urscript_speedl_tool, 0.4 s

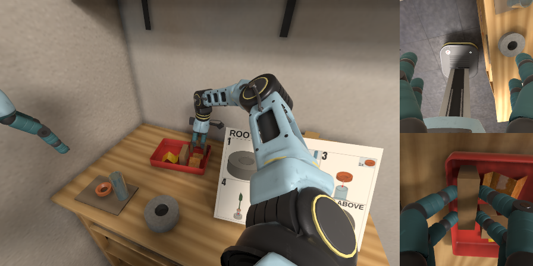R -1 511 650, -9 99 6, -19 4 -98, 18, tips 19 -15 132, 19 19 131, -19 18 131, -19 -17 131. L -300 210 209, 0 100 0, 57 0 82, 112, tips 19 66 131, 19 -66 131, -19 -66 131, -19 66 131. Base. Head -55 35. Camera 581, 0 58 82, 100 0 0

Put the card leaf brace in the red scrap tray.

speedl(in_tool([-0.001, 0.003, -0.001, 0.00, 0.00, 0.00]), a=5) # right
rq_move(173) # right
set_thumb([0.000, -0.049, 0.007]) # right
set_index([0.000, 0.057, 0.011]) # right
set_middle([0.000, 0.055, 0.011]) # right
set_ring([0.000, -0.055, 0.011]) # right
speedl(in_tool([0.000, 0.000, 0.000, 0.00, 0.00, 0.00]), a=5) # left
rq_move(0) # left
set_thumb([0.000, 0.000, 0.000]) # left
set_index([0.000, 0.000, 0.000]) # left
set_middle([0.000, 0.000, 0.000]) # left
set_ring([0.000, 0.000, 0.000]) # left
set_base([0.000, 0.000, 0.000])
set_head([0.00, 0.00])
